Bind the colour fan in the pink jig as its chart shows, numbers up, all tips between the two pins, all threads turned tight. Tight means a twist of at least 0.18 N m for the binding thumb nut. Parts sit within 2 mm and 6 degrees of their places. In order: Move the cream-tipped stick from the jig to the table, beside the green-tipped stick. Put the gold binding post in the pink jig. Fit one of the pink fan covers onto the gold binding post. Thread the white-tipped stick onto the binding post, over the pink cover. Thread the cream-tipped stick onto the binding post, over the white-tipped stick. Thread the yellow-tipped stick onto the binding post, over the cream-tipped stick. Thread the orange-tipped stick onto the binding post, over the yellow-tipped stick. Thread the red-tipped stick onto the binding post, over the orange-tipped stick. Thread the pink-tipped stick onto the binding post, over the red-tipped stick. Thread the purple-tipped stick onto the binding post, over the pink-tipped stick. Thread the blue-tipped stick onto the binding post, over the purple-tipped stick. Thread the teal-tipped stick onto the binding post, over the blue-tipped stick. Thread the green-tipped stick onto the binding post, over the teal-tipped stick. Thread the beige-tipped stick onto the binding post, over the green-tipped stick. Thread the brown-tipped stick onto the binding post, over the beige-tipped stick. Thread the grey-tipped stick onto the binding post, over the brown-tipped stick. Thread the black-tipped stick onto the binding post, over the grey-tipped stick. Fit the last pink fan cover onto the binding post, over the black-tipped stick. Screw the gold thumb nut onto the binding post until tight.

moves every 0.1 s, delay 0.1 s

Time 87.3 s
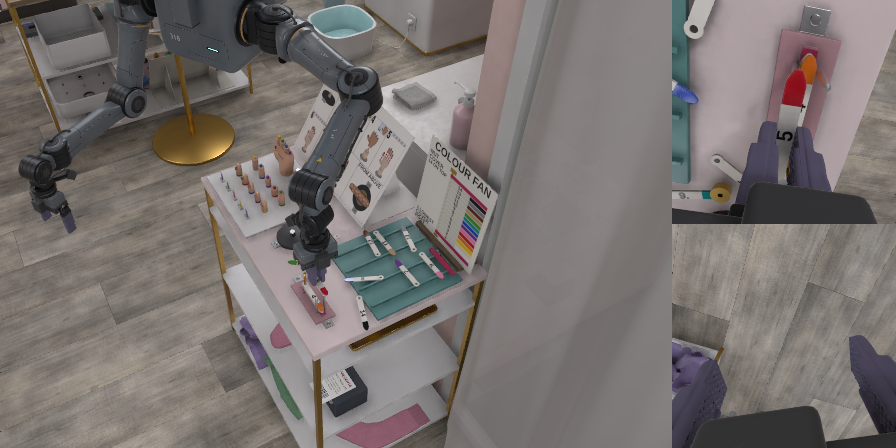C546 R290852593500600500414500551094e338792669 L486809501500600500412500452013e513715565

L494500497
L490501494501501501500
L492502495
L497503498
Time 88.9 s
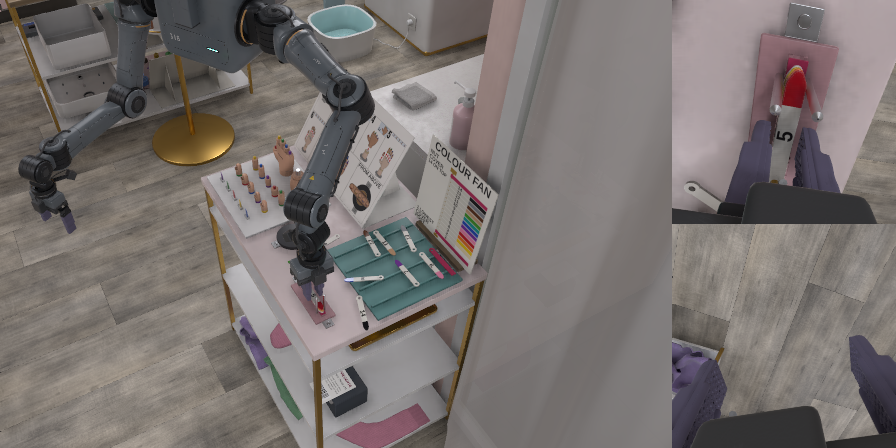C546 R290852593500600500414500551094e338792669 L484821500499600501412500452024e507719561

hold
hold
hold
L506495502
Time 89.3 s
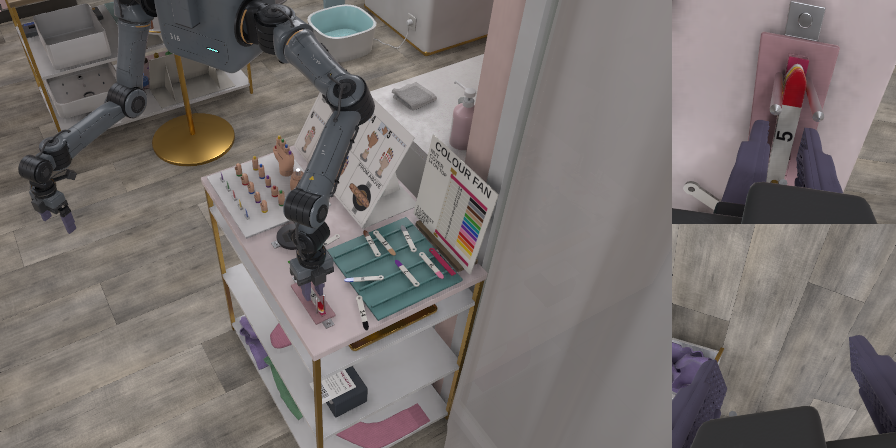C546 R290852593500600500414500551094e338792669 L484821500499600501412500452024e507719561

L515490505
L528492510
L538497515
L543499517
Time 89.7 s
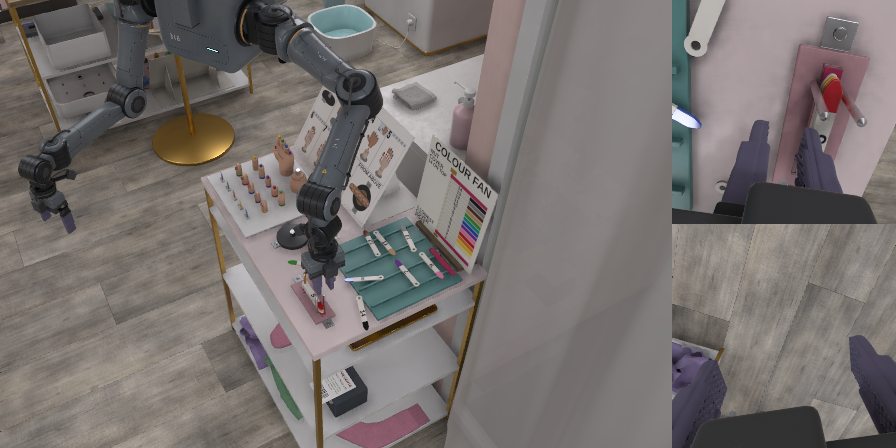C546 R290851593500600500414500551094e338792669 L493818503499600501412500452024e512718565

L545499516
L545499516
L544499516
L545499517
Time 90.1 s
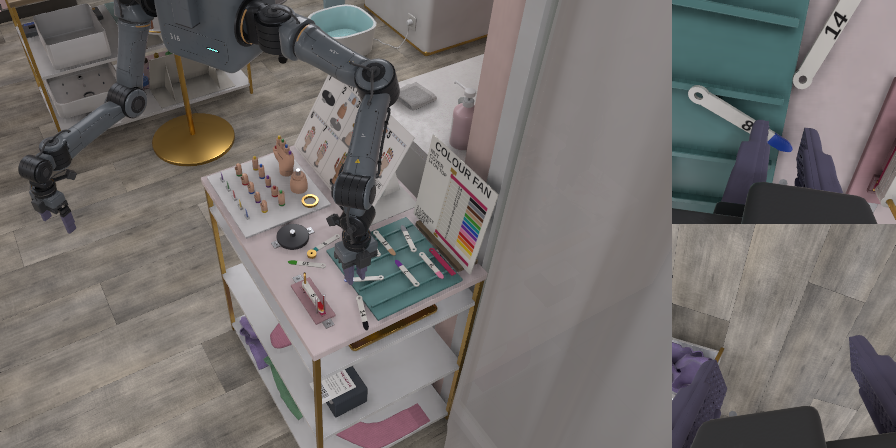C546 R290851593500600500414500551094e338792669 L512817510499600501412500452024e523717574

L545499517
L544499517499500499500
L545499516
L545499516
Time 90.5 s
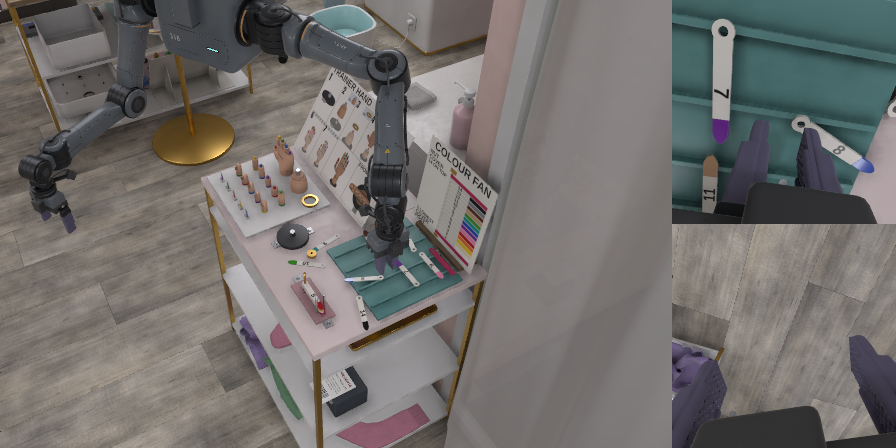C546 R290851593500600500414500551094e338792669 L532817518500600500412500452024e531716584

L544499516
L542499515
L538499514
L529499511e503503505
